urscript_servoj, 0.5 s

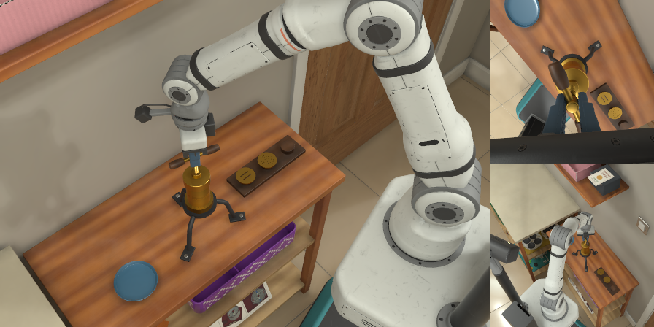R joints -18 22 110 0 48 -26, 525 149 273, 0 0 -100, 69 -72 0, 15. Torso joints 528. Base. Camera 55 685 1221, 32 -49 -81, -84 -55 1
servoj([-0.3093, 0.3836, 1.9148, 0.0019, 0.8375, -0.4557])
rq_move(219)
set_torso([0.528])
set_base([0.000, 0.000, 0.0000])

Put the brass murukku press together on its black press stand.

servoj([-0.3089, 0.3831, 1.9171, -0.0017, 0.8404, 0.6571])
rq_move(238)
set_base([0.000, 0.000, -0.0004])
